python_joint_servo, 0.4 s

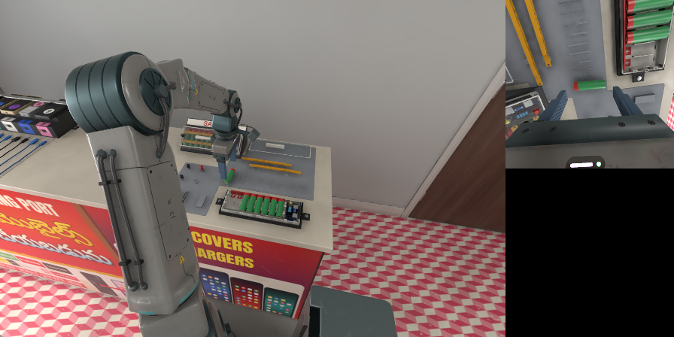R joints 54 28 -35 101 19 57 87, 147 -488 54, 1 1 -100, 6 100 1, 80. Torso joints 563. Base. Head -77 42. Camera -58 69 583, 16 -72 -68, -98 -22 0
arm.servo_j([0.936, 0.483, -0.609, 1.765, 0.334, 1.002, 1.522])
arm.gripper.move(0.080)
torso.move(0.563)
base.move(0.000, 0.000, 0.000)
head.move(-1.351, 0.742)

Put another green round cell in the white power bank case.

arm.servo_j([0.946, 0.517, -0.596, 1.794, 0.362, 0.947, 1.507])
arm.gripper.move(0.073)
